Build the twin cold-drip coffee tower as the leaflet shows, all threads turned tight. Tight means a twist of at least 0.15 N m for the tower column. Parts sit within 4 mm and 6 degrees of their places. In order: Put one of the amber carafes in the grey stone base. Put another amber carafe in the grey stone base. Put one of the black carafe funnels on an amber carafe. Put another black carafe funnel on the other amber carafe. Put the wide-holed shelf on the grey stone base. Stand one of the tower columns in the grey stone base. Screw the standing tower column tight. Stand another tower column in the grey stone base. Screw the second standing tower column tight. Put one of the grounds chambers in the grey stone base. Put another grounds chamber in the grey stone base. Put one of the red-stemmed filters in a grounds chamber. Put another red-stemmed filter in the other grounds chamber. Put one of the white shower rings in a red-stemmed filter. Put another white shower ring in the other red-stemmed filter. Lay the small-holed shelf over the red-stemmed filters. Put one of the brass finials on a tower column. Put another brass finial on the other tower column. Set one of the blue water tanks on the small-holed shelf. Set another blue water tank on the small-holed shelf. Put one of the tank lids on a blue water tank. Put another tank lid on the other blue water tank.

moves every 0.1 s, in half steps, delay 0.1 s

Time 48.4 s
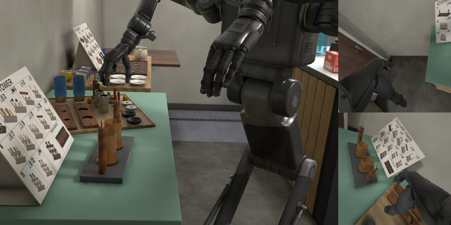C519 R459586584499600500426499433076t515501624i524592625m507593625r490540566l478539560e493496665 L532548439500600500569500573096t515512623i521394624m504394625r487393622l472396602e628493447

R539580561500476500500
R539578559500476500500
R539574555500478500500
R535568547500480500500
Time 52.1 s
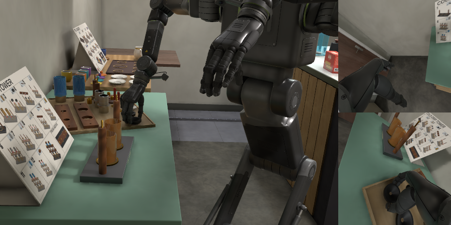C519 R472627605500600500448500415057t515510624i524582625m507583625r490540566l478539560e497517671 L532548439500600500569500572096t515512623i521394624m504394625r487393622l472396602e628493447

Rt500499500i500499500m500495500
Rt500503500i500499500m500499500
Rt501510500i500497500m500498500r500500498l500501498
Rt501516499i499494500m500496499r500500497l501500497
R502496498i499493499m500494498l501501497
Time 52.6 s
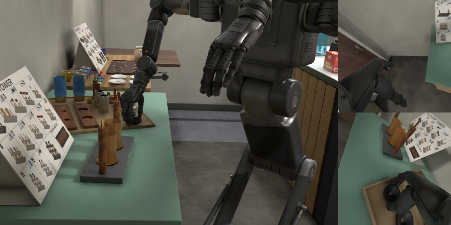C519 R472627605500600500448500415054t515512625i524581625m507581626r490540565l478539559e497517671 L532548439500600500569500572096t515512623i521394624m504394625r487393622l472396602e628493447

R502482498t501515498i499491499m500492498r500500497l501501497
R500464498r500500497
R500454492r500500497l500500498
R498450482500502502500t500515498r500500497l500500498
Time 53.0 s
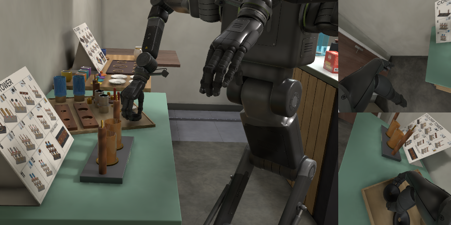C519 R472622605500600500448500415053t515513625i524580625m507580625r490540561l479540555e497514671 L532548439500600500569500572096t515512623i521394624m504394625r487393622l472396602e628493447

R497452472
R497454464r500501497l500501498
R495458462
R495460462
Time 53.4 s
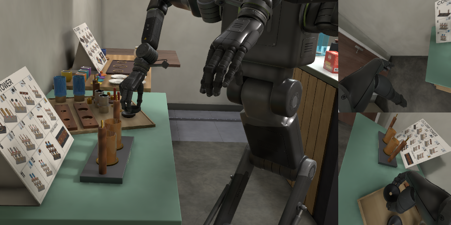C519 R471612599500600500447500415053t515513624i524580625m507580625r490541558l479541553e496506670 L532548439500600500569500573096t515512623i521394624m504394625r487393622l472396602e628493447

R497458460500502500500r500501499l500501498
R497458460
R495454456
R495448450r499501499
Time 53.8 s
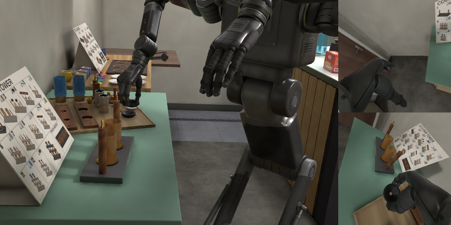C519 R470604590500600500446500416053t514513624i524580625m507580625r490542557l478542551e493502667 L532548439500600500569500572096t515512623i521394624m504394625r487393622l472396602e628493447

R493438438500502500500
R491428428
R493424424500502500500
R493426422
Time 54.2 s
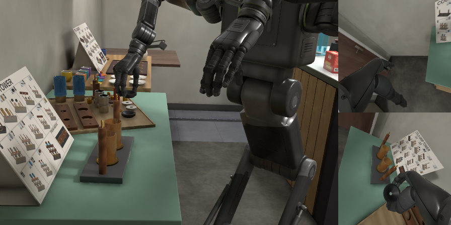C519 R468590577500600500445500416053t514513624i524580625m507580625r490543556l478542551e490500664 L532548439500600500569500573096t515512623i521394624m504394625r487393622l472396602e628493447

R492434418500502500500
R490442410
R488462402498504500500
R488482396
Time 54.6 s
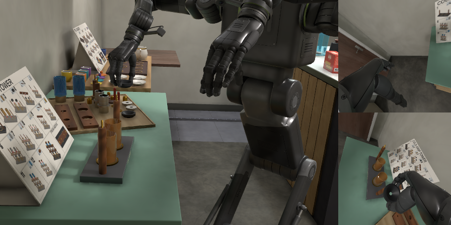C519 R466577558500600500444500417053t514513624i524580625m507580625r490543556l478542551e482512658 L532548439500600500569500572096t515512623i521394624m504394625r487393622l472396602e628493447

R488504396500502500500e446598401
R490522400500502500500e458582397
R490536400500502502500
R490544404500502502500
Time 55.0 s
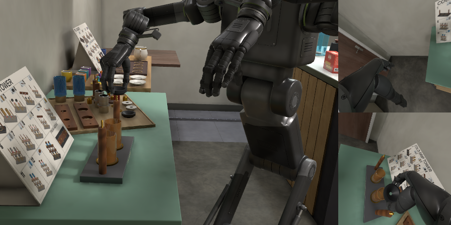C519 R464579536501600500443500418053t514513624i524580625m507580625r490543556l478542551e470533638 L532548439500600500569500572096t515512623i521394624m504394625r487393622l472396602e628492447

R490546408498504502500
R490548410
R492544420
R495538434500502502500
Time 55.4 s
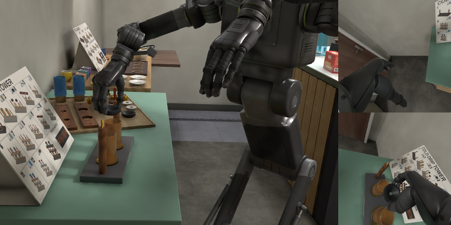C519 R461590516501600500441500419053t514513624i524580625m507580625r490543556l478542551e468547617 L532548439500600500569500573096t515512623i521394624m504394625r487393622l472396602e628492447

R495538458
R498536478
R500526492
R500514500
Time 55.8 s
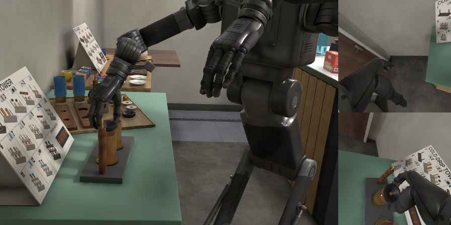C519 R460598507500600501440500420053t514513624i524580625m507580625r490543556l478542551e469552606 L532548439500600500569500572096t515512623i521394624m504394625r487393622l472396602e628492447

R500506502
hold
hold
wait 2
R502498504
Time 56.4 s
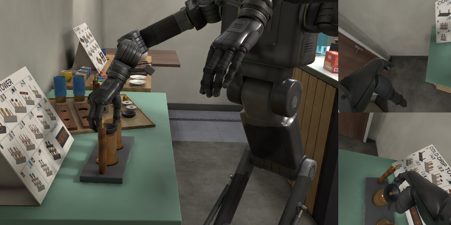C519 R460599507500600500440500420053t514513624i524580625m507580625r490543556l478542551e470553606 L532548439500600500569500573096t515512623i521394624m504394625r487393622l472396602e628492447

hold
R502496504
R502496502t502515498
hold
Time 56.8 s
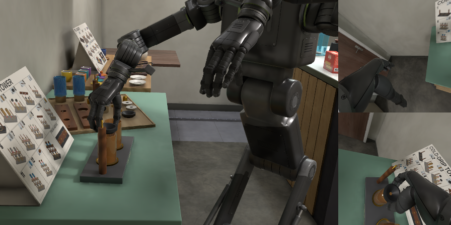C519 R460599508500600500440500420053t514513624i524580625m507580625r490543556l478542551e470553607 L532548439500600500569500572096t515512623i521394624m504394625r487393622l472396602e628492447

hold
hold
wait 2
R500504502
R500510502498500498500
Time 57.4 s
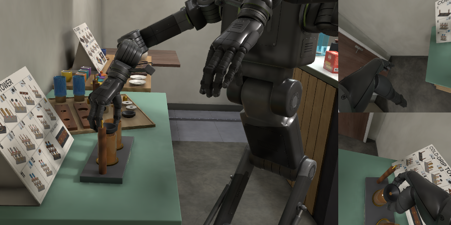C519 R460599508500600500440500420053t515513624i524580625m507580625r490543556l478542551e470553607 L532548439500600500569500572096t515512623i521394624m504394625r487393622l472396602e628492447

R500514502
R500514502
R502512502
R502508502
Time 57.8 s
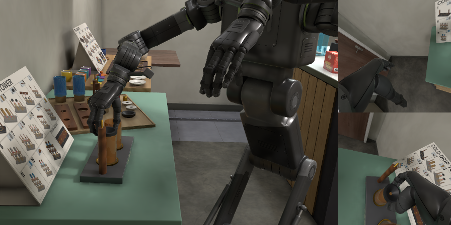C519 R460603508501600499440500420053t515513624i524580625m507580625r490543556l478542551e470554607 L532548439500600500569500572096t515512623i521394624m504394625r487393622l472396602e628492447

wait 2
Rt500508500i500496500m500497500
Rt500499500i500499500m500499500
Ri500501500m500501500
Rt500499500i500502500m500502500
Rt500499500i500503500m500503500
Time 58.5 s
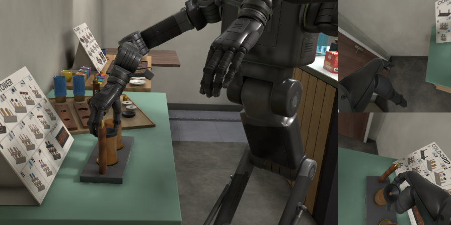C519 R460603508501600499440500420055t515511624i524581625m507581625r490543556l478542551e471555607 L532548439500600500569500573096t515512623i521394624m504394625r487393622l472396602e628492447

R502496502t500498500i500503500m500503500
R502480502t500493500i500508500m500508500r500500503l500499503
R502462504t500491500i500509500m500509500r500499504e490480500
R500448518t500493500r500498507l501498506
